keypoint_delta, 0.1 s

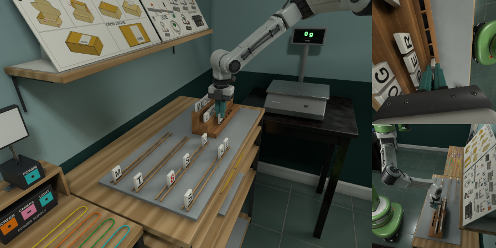R 127 439 933, -1 100 0, 89 1 -46, 9. Base. Camera 520, -2 46 89, 100 4 0

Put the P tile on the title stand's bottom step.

R500505500508501496492501504 B500500500
